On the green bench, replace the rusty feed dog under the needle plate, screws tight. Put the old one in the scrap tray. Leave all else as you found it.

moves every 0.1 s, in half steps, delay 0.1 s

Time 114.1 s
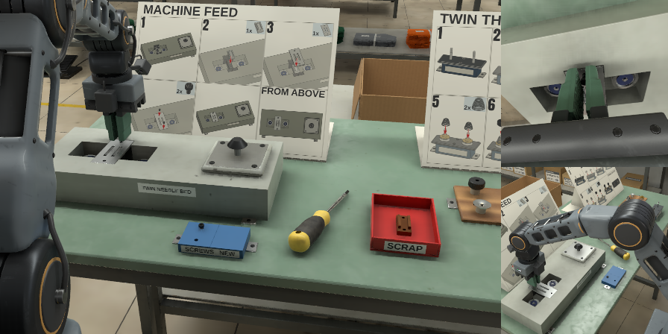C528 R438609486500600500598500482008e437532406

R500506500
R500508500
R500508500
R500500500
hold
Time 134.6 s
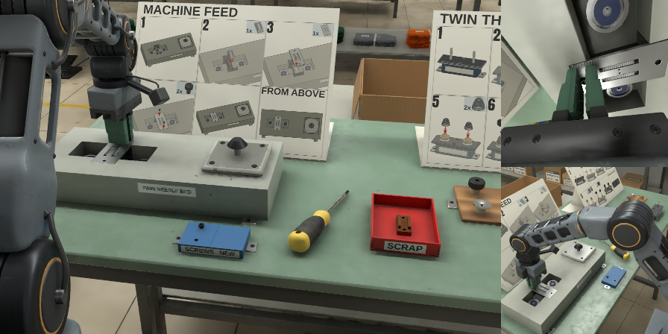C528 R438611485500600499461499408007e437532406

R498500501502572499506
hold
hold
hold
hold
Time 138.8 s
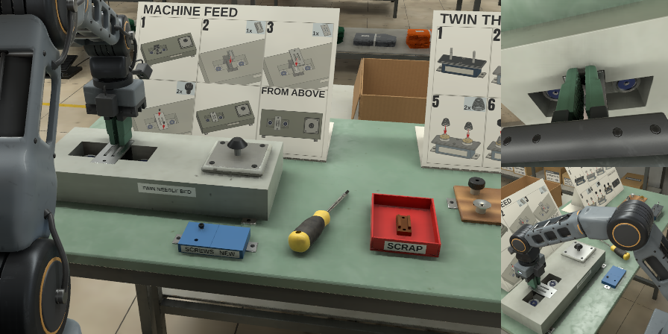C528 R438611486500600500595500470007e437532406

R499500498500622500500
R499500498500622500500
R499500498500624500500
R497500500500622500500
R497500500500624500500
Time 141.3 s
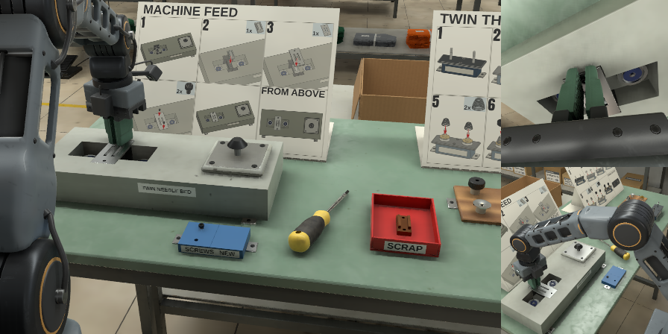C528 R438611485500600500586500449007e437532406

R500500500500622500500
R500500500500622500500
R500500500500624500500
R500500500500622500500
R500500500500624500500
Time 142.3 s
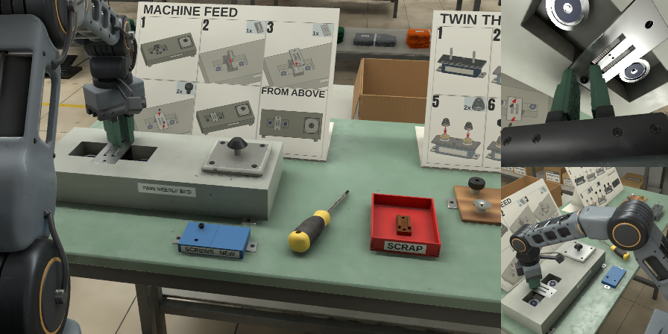C528 R438611485500600500425500434017e437532406

hold
hold
hold
R502484496500496500500
R509472488500488500500
R524476469500464500500
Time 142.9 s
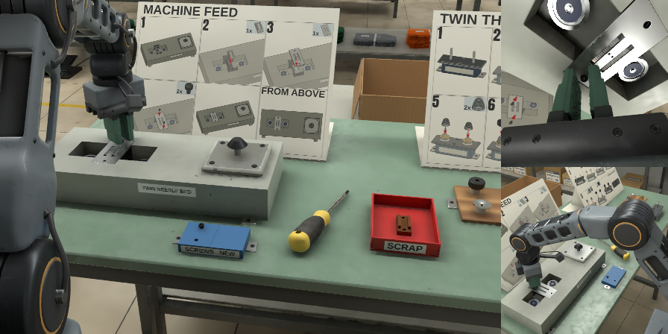C528 R438609485500600500427500432013e437532406

R537490450500440500500
R543498440500428500500
R546498438500426500500
R547500440498424501500
R548500437498424501500
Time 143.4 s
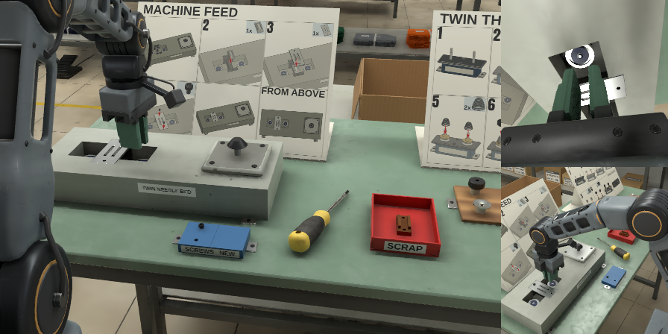C528 R448607472500600500474500404013e440525395

R548500437500424500500
R546498438500424500500
R548498437500424500500
R551500434500424500500
R550500433500424500500
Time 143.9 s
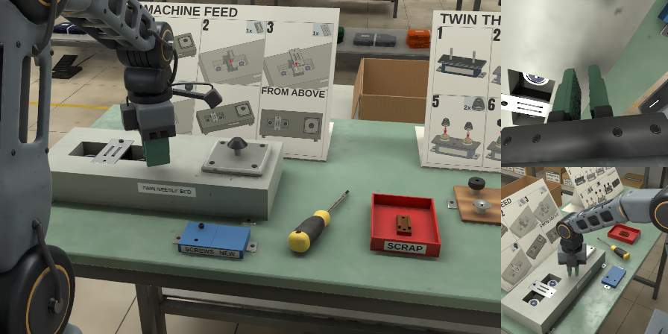C528 R461607455500600500541501409013e443519383

R550500433499424498500
R551500432499424498500
R552500433499424498500
R546506441498426501500
R539514448498432501500
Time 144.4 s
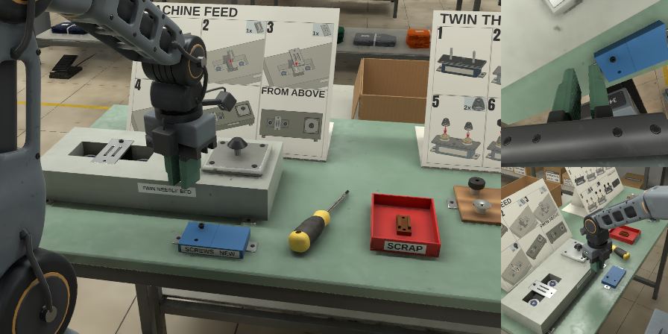C528 R474607437500600501590500456013e444515371

R527530462500456500500
R519542476499478498500
R509548488
R503544498
R500526500
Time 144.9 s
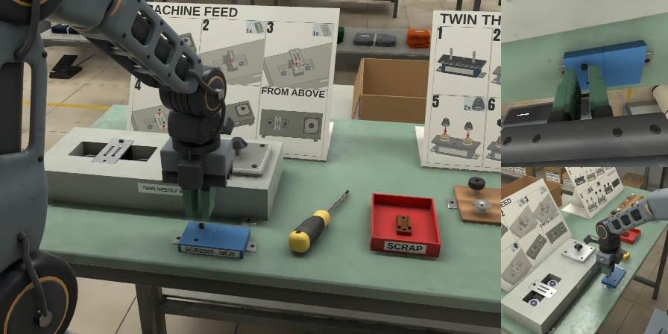C528 R480617430500600500598500482013e446515371

hold
hold
hold
R500510500
R499520498
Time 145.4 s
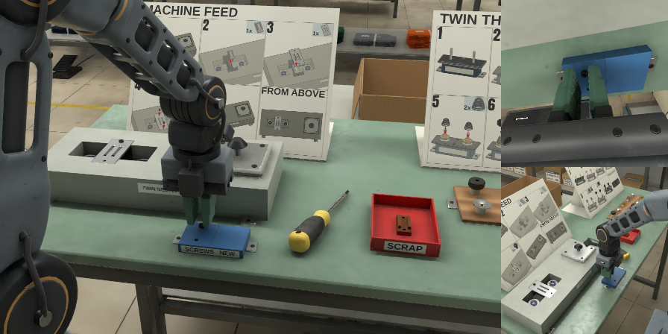C528 R480619430500600500598500482013e447516373

R499518498
R500510500
hold
R500502500
R500500500502500499487
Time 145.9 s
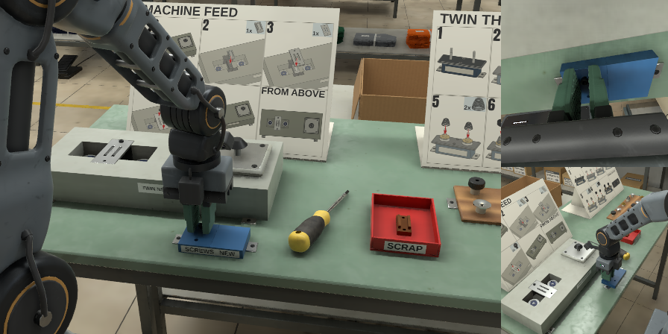C528 R480622430500600500598500482013e448517375

hold
hold
hold
hold
hold
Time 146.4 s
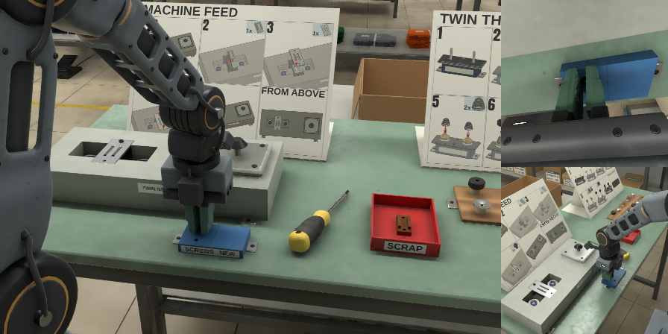C528 R480622430501600500598499482008e448517375

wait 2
R500488500
R500470503
R498444504
R493428508
R471430522
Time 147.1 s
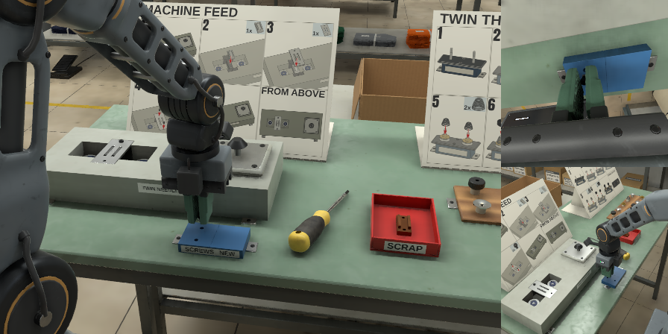C528 R480616431501600500598499482008e446515371

R448446541
R427470560
R419490569
R414500572
R411502572
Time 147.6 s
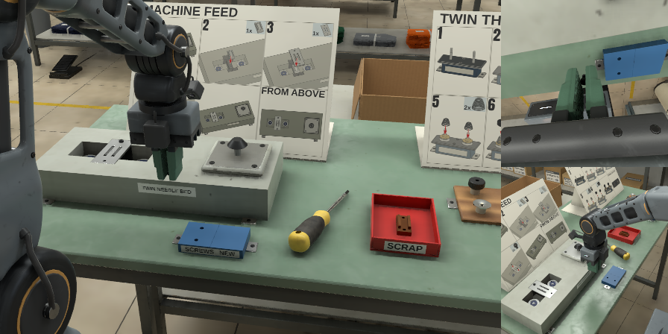C528 R466604442501600500598499482008e442515371

R413502571
R413502571
R415502569
R421504565
R445514546
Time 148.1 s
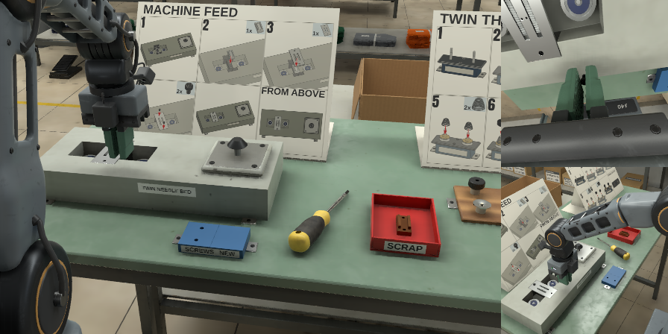C528 R443604460501600500598499482008e438519383

R469524526
R488518511
hold
hold
hold
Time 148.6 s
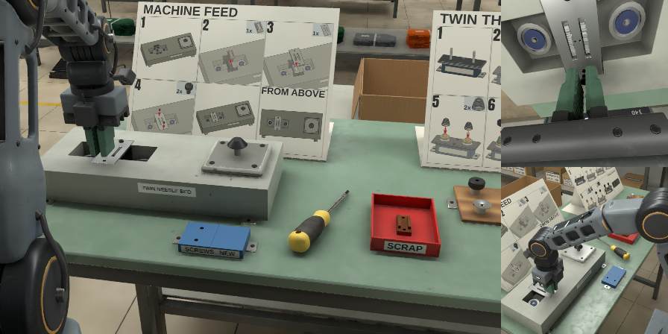C528 R434607467500600500598500482008e436522390

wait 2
R500502500
R500504500
R499508498
R500510500
R500510500
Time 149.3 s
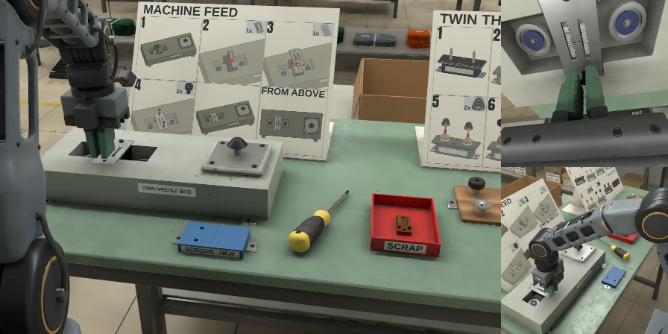C528 R434609467500600500598500482008e436522390

R500508500
R500508500
R500508500
R500508500
R500506500
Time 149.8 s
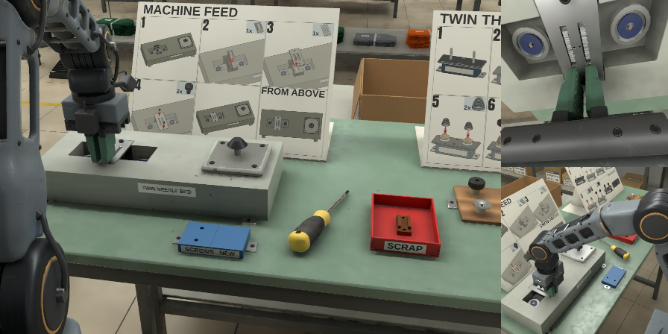C528 R434611467500600500598500482008e436522391

R500504500
hold
R500500500
hold
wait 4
R500500500500550500500
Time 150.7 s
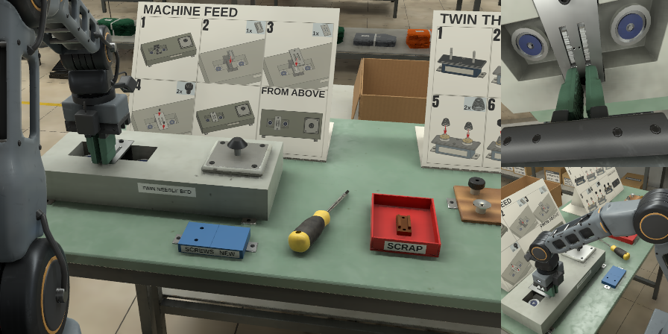C528 R434611467500600500598500482008e436522392

R500500500500600500500
R500500500500622500500
R500500500500622500500
R500500500500622500500
R500500500500624500500
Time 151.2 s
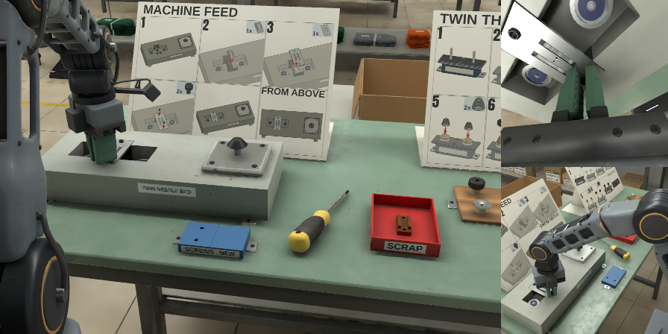C528 R434611467500600500557500418008e436522392

R500500500500622500500
R500500500500622500500
R500500500500624500500
R500500500500616500510
R502500499499574498506
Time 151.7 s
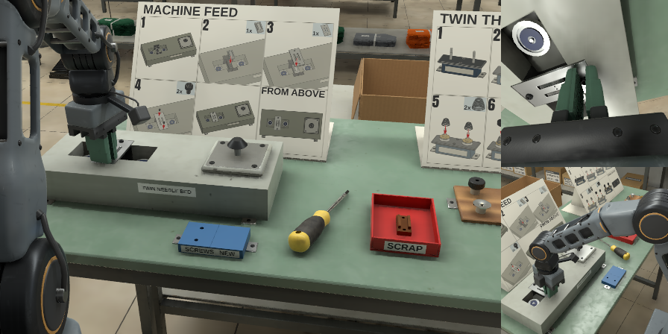C528 R434611467500600500452500412008e436522392

R502500499499518498500
R502500499500452500500
R500500500501404502500
R498500501500382500500
R500500500500378500500
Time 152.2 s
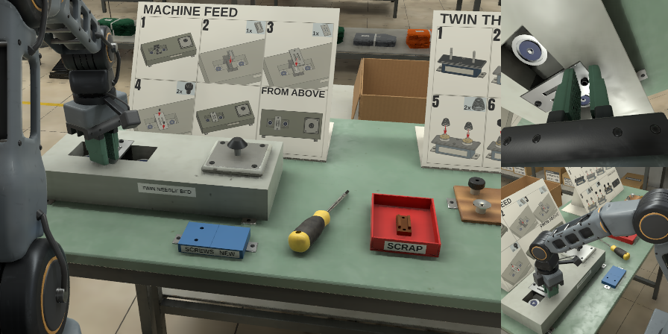C528 R434611467500600500453500412014e436522392

R500500500500376500500
R500500500500376500500
R500500500500376500500
R500500500498376501500
R502500499498378501500
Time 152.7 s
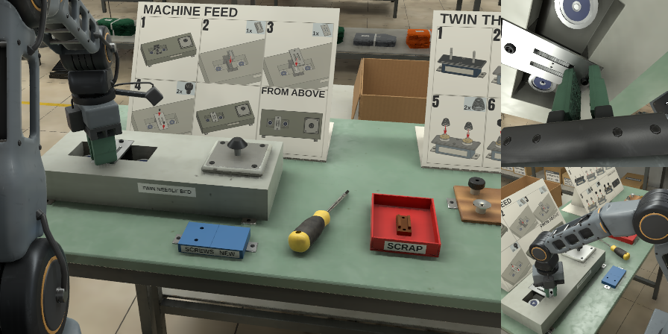C528 R434611467501600500559500419014e436522392

R500500500500378500500
R500500500501378502500
R500500500500376500500
R500500500500378500500
R500500500500378500500
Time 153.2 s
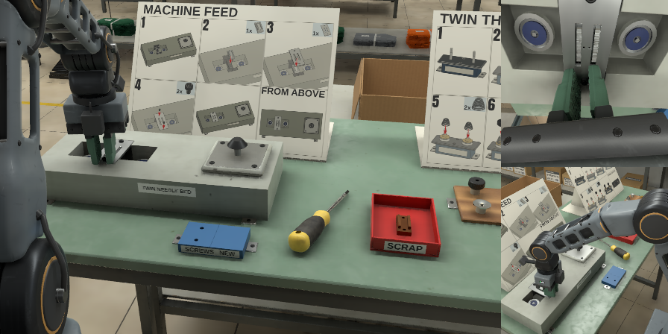C528 R434611467500600500599500517014e436522392

R500500500498376501500
R500500500498376501500
R500500500500376500500
R500498500501378502500
R500498500501376502500
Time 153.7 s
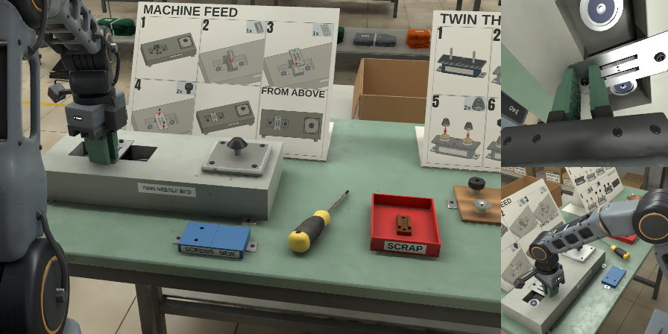C528 R434611467500600500529500596014e436522392

R500500500500386500486
R500500500500428500500
R500500500500482500500
R500500500500548500500
R500500500500596500500
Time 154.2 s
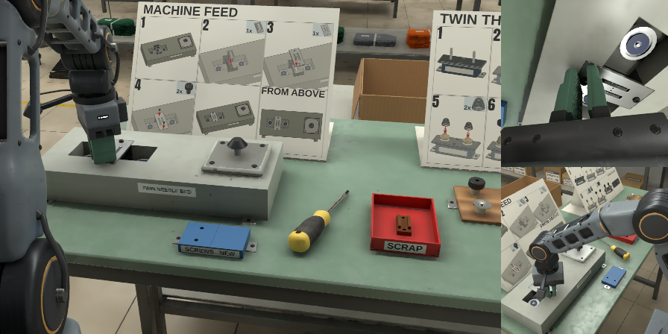C528 R434611467500600500457500590009e436522392

R500500500500618500500
R502500499499622498500
R502500499499624498500
R502500499499622498500
R502500499500624500500
